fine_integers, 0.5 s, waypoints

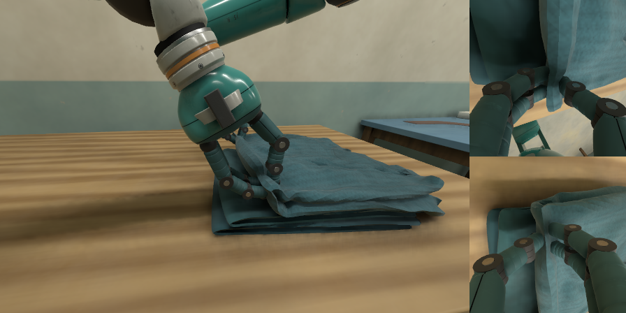R 527 -253 79, -18 -46 -87, -28 -82 49, 3, tips 0 -12 147, 12 8 148, -12 9 148. L 325 -172 76, -18 -44 -88, -30 -83 48, 4, tips 0 17 147, 12 -5 147, -12 -5 147. Base. Head -30 24. Camera 180 -46 198, 79 -46 -41, -50 -87 0
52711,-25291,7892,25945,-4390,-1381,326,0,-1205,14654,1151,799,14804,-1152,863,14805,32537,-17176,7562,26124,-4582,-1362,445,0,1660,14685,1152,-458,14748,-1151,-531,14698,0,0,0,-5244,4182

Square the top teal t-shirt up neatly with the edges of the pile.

52106,-26421,16972,28227,-4961,-807,0,0,346,13948,1152,-489,14248,-1151,-466,14200,32211,-18048,16657,28524,-4941,-633,0,0,-75,13973,1152,742,14195,-1152,573,14188,-1,3,0,-5225,4160
